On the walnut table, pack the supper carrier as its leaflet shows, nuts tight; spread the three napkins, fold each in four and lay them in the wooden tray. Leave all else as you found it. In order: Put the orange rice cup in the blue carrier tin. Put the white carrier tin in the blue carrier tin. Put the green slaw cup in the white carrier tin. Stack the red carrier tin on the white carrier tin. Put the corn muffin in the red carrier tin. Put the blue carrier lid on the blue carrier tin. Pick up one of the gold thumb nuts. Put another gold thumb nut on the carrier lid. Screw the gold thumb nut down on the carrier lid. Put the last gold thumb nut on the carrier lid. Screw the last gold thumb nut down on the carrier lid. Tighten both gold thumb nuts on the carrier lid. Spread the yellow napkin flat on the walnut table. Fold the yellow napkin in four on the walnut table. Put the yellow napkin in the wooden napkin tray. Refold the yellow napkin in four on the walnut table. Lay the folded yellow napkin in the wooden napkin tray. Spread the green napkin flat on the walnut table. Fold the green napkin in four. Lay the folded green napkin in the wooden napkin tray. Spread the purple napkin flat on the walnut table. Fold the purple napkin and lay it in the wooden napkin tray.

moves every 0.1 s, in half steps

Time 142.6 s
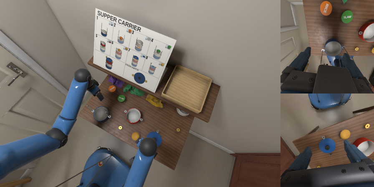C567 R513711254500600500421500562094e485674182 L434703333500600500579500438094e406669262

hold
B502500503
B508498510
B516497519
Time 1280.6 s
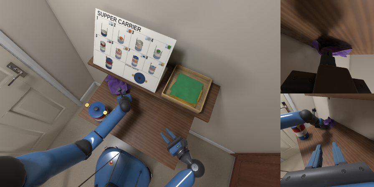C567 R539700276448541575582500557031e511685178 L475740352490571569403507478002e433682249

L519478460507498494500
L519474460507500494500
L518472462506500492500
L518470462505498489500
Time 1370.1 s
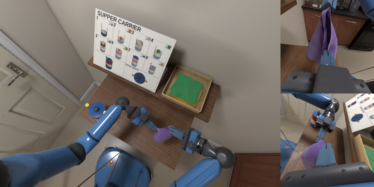C567 R542669275431552551520446582002e529671195 L527692278577540451446500416002e430671245

hold
hold
hold
hold
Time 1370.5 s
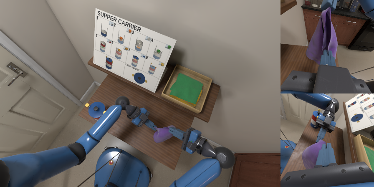C567 R542669275431552551520446582002e529671195 L527692278577540451446500416002e430671245

hold
hold
hold
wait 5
L500498500500498500500
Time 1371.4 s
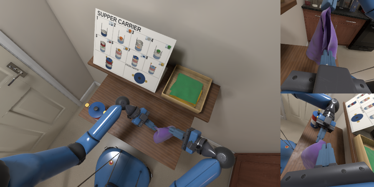C567 R542669275431552551520446582002e529671195 L527692278577540451446500416002e430671245

L498498499500496500500
R499500502501502498500 L496498498500492500500
R498500504 L496498500500488500500
R498500504502504501500 L496496500502484501500
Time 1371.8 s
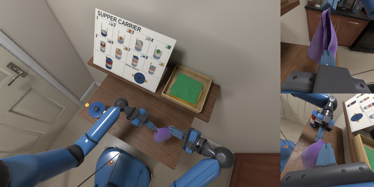C567 R542669275432552552520445581002e528671195 L526692278579541455450500413002e428672243

R497500505502504501500 L494496499503480504500
R497498505502506501500 L494496499503476504500
R497498505502506501500 L493494501503474504500
R497500505502506501500 L491494500502474501500
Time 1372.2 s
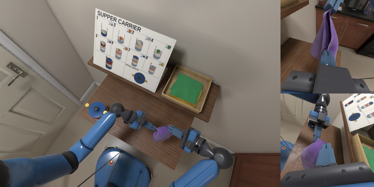C567 R541669276434551555524444580002e527671194 L525691278585544471467501406002e423673235

R498500508500506500500 L491494500502474501500
R498500508501506498500 L491496500504472502500
R498498508503506499500 L491496500503472504500
R497498505502506501500 L495496497502474501500
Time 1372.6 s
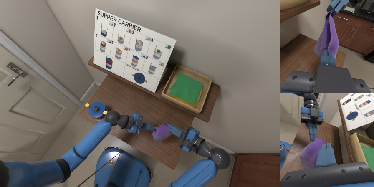C567 R541669278436550558527444578002e526672193 L523690279588545488485503401002e415673228

R497500505502506501500 L497496496502476501500
R498500508502506501500 L498498495502476501500
R498500508502506501500 L501502494500476500500
R497500507502506501500 L505502494498476499500
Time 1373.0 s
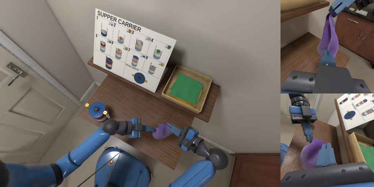C567 R540669280438549562531443576002e524672192 L522690278589546505504504400002e409672223

R497500505502506501500 L507504490498476499500
R499498506503506499500 L508504488499478497500
R499498506503506499500 L508504488499478497500
R497500505500506500500 L507504490499478497500
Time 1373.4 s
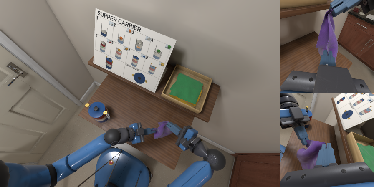C567 R540669281442548565534441573002e523672190 L524691275587545522523502403002e405672223

R497500505500506500500 L508504488496478498500
R499500506 L507504490496478498500
R500500504502502501500 L506504492499480497500
R499500502502502501500 L505504494499484497500
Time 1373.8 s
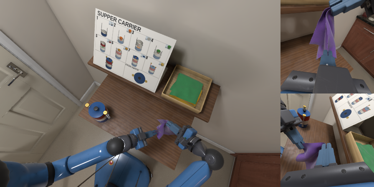C567 R540669282444548567536441572002e522672190 L526692273583544533537500407002e402671225

R499500502 L503502493498488499500
L503500495500492500500
R500498500 L501500498500494500500
hold
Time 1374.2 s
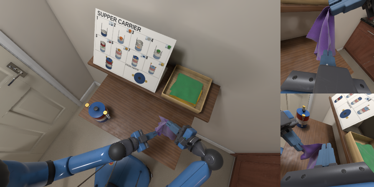C567 R540669283444547568537441572002e522672189 L526692272581543540544500410002e403671226

hold
hold
hold
hold
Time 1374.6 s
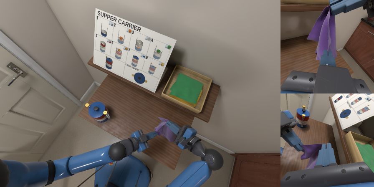C567 R540669283444547568537441572002e522672189 L526692272580544540545499411002e403671226

hold
hold
hold
hold
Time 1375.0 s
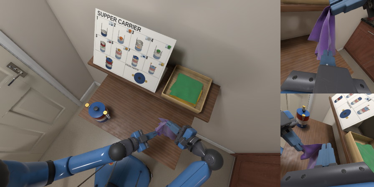C567 R540669283444547568537441572002e522672189 L526692272580544540545499411002e403671226

hold
hold
hold
hold
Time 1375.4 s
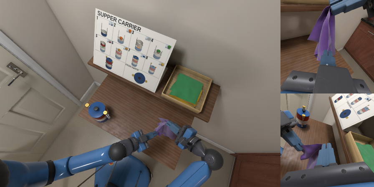C567 R540669283444547568537441572002e522672189 L526692272580544540545499411002e403671226

hold
hold
hold
hold
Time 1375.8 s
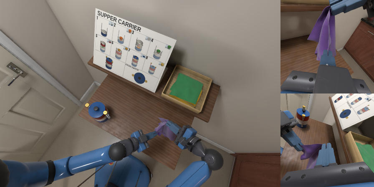C567 R540669283444547568537441572002e522672189 L526692272580544540545499411002e403671226

hold
hold
hold
hold
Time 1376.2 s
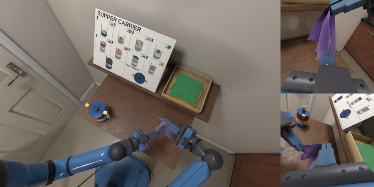C567 R540669283444547568537441572002e522672189 L526692272580544540545499411002e403671226

hold
hold
hold
hold
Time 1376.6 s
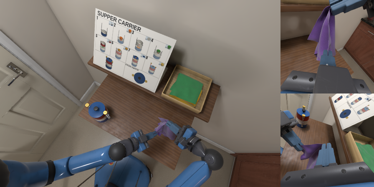C567 R540669283444547568537441572002e522672189 L526692272580544540545499411002e403671226

hold
hold
hold
L500500500
L500500500500502500500
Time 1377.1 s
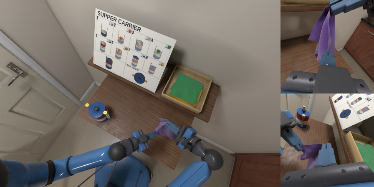C567 R540669283444547568537441572002e522672189 L526692272580544540545499411002e403671226

L501502503500504500500
L499502506501504498500
L498502508501506498500
L500502509501508498500
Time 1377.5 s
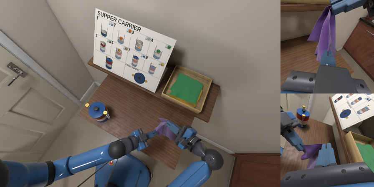C567 R540669283444547568537441572002e522672189 L526693273582543537542499409002e403671225

L500504509501508498500
L499504511502508496500
L499502511502510496500
L499502511501510498500
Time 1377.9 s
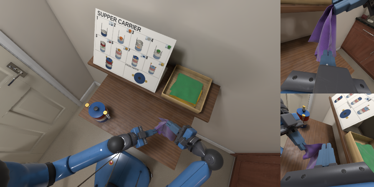C567 R540669283444547568537441572002e522672189 L526694275586541532535500406002e403671224

L501502512499510497500
L501504512500510496500
L501504512502510496500
L501502512501510498500
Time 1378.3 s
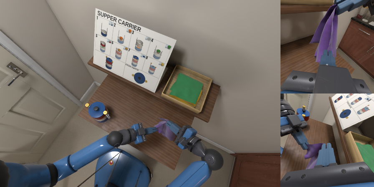C567 R540669283444547568537441572002e522672189 L527694278589539525528499404002e405672223

L501500512501510498500
L501502512501510498500
L503502512501510498500
L503502512501510498500
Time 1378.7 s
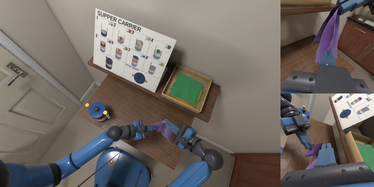C567 R540669283444547568537441572002e522672189 L527695281591537519520499402002e409672224

L503502512502510496500
L502502510500510496500
L502502510499510497500
L502502510501510498500
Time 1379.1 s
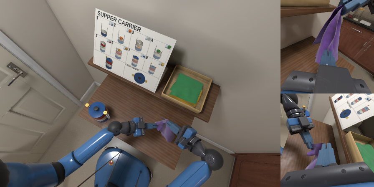C567 R540669283444547568537441572002e522672189 L528695283593535512513499401002e412673225

L501500507501508498500
L500500504
L501500503500504500500
L501500503
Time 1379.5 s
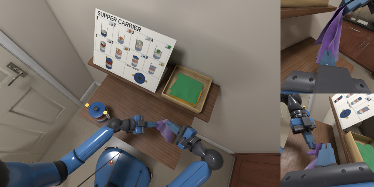C567 R540669283444547568537441572002e522672189 L528696285594534508508499400002e414673226

hold
hold
hold
hold
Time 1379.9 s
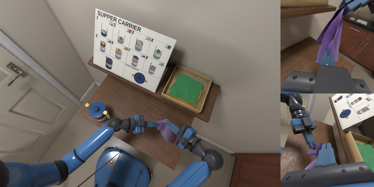C567 R540669283444547568537441572002e522672189 L528696285594534507508499400002e414673227

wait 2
L499498502500500500510
L498498504500500500508
L500500504
L500500504500500500508
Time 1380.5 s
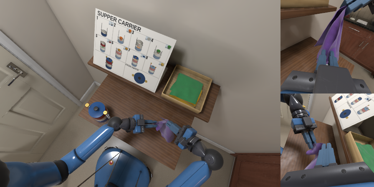C567 R540669283444547568537441572002e522672189 L528696285594534507508499400012e414673227

L499500506
L498500508500500500512
L498500508
L498500508500500500510
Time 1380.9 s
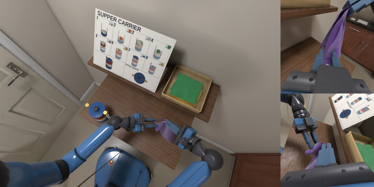C567 R540669283444547568537441572002e522672189 L528696287594534507508499400024e415673228

L500500509
L500498509500500500509
L499498511
L499500511500500500509
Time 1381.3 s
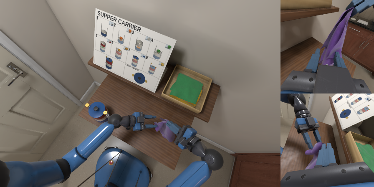C567 R540669283444547568537441572002e522672189 L528695289594534507508499400042e416673228

L499500511
L498500508500500500509
L498500508
L498500510500500500507
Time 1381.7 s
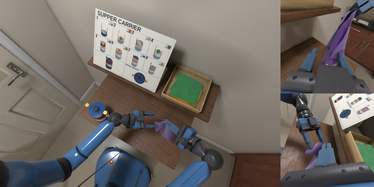C567 R540669283444547568537441572002e522672189 L527696291594534507508499400060e417673229

L499500511
L500498509500500500503
L500498504
L499500502
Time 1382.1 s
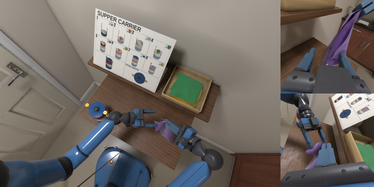C567 R540669283444547568537441572002e522672189 L527696293594534507508499400070e418673230

L499500502
hold
hold
hold
hold
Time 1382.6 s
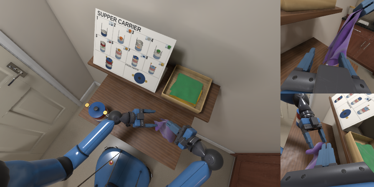C567 R540669283444547568537441572002e522672189 L527696294594534507508499400070e418673230

L500498500501502498500
L503498499
L503500499499506497500
L505502498499510497497
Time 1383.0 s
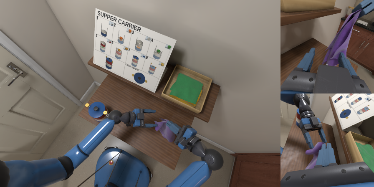C567 R540669283444547568537441572002e522672189 L528695293594533505505499400070e419673231

L504502500500512496500
L505500498501514494500
L507500499501516494500
L507500499498516495497
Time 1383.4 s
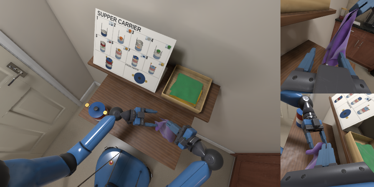C567 R540669283444547568537441572002e522672189 L529696293596529495495499400067e422673235

L507500499498514495500
L505500498501514494500
L505500498501514494500
L505500498500514496496
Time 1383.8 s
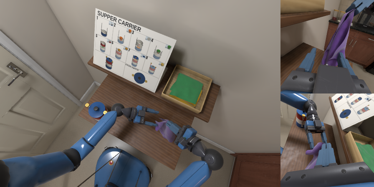C567 R540669283444547568537441572002e522672189 L530696293596524484484499401064e425672240

L505500498498514495500
L505502498498514495500
L505500498498514495500
L505500498500514496497
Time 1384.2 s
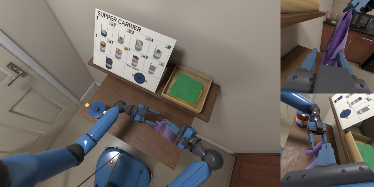C567 R540669283444547568537441572002e522672189 L532696292594520474473499404060e429671245

L505500498500514496500
L504500497497512496500
L504500497497512496500
L506500496500514496497
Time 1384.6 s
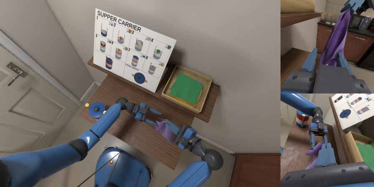C567 R540669283444547568537441572002e522672189 L533696292592517464464499407057e433670250

L505500498500514496500
L504500497497512496500
L504500497497510496500
L504500497499510497497
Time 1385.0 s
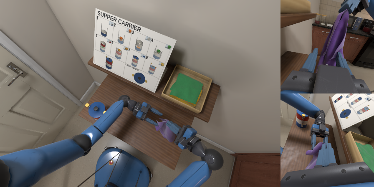C567 R540669283444547568537441572002e522672189 L534697291589513456455499411054e436668255

L504500497499512497500
L503500499497512496500
L503500499497512496500
L501500498499510497497
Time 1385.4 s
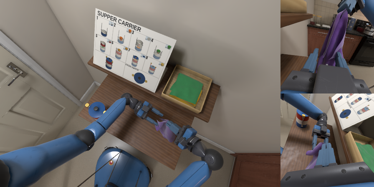C567 R540669283444547568537441572002e522672189 L534697291585510448448499415051e440665261

L504498497499508497500
L502500496499508497500
L501500498499506497500
hold
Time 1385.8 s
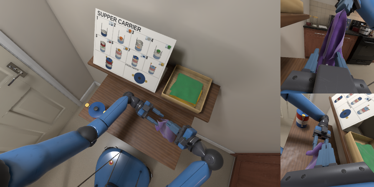C567 R540669283444547568537441572002e522672189 L535697291582508443443500418048e443663264

L500498500500502500500
hold
hold
hold
hold
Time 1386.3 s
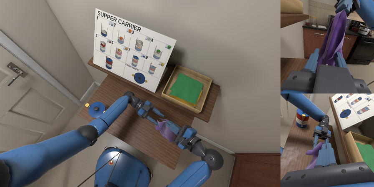C567 R540669283444547568537441572002e522672189 L535697291581508442442500419048e443663265

hold
L500500500
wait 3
L498500499500500500495
L499500497
L497500496500500500493
L497498496500502500500
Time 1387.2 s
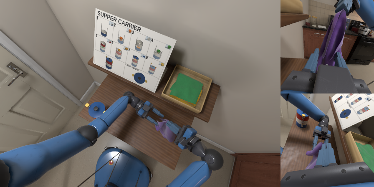C567 R540669283444547568537441572002e522672189 L535697290581508442442500419048e443663264

L499498497500502500493
L499498497
L497500496500500500496
L497500496
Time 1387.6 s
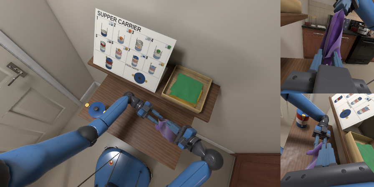C567 R540669283444547568537441572002e522672189 L534697290581508441441499419031e443663264

L497500496500502500496
hold
L499498497500500500495
L499498497
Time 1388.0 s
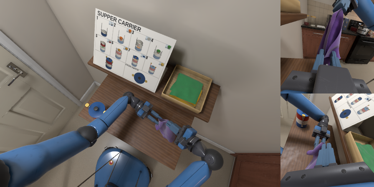C567 R540669283444547568537441572002e522672189 L534697289580508441441499419022e443663264

L497500496501500498497
L497500496
L497500496500500500497
hold
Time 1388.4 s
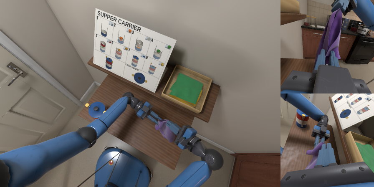C567 R540669283444547568537441572002e522672189 L534697289580508441441500419016e442664263

L499500497500500500496
L499500497
L497500496
hold
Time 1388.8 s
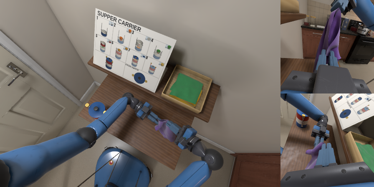C567 R540669283444547568537441572002e522672189 L533697288580508441441500419012e442664262

hold
L500498500
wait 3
L500500500500500500497
hold
hold
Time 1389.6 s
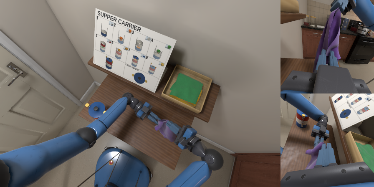C567 R540669283444547568537441572002e522672189 L533697288580508441441500419012e442664262

hold
hold
hold
L498498499500500500497
